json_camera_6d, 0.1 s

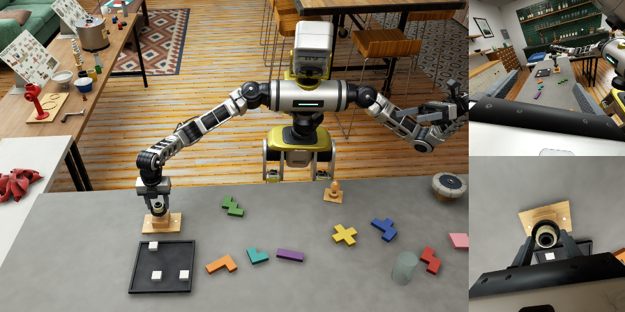R -273 176 1342, 3 77 64, 100 -4 0, 51. L 563 -128 1201, -98 19 -7, -12 -24 97, 110. Base. Camera 1088, -3 -77 -64
{"right": {"position": [-0.273, 0.176, 1.342], "rotation": [-0.022, -0.637, 0.770, 0.999, -0.038, -0.002], "gripper": 0.051}, "left": {"position": [0.563, -0.128, 1.201], "rotation": [-0.166, -0.953, -0.252, -0.115, -0.235, 0.965], "gripper": 0.110}, "base": [0.000, 0.000, 0.000]}

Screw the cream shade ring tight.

{"right": {"position": [-0.273, 0.176, 1.343], "rotation": [-0.371, -0.584, 0.722, 0.928, -0.258, 0.268], "gripper": 0.051}, "left": {"position": [0.563, -0.128, 1.201], "rotation": [-0.166, -0.953, -0.252, -0.115, -0.235, 0.965], "gripper": 0.110}, "base": [0.000, 0.000, 0.000]}
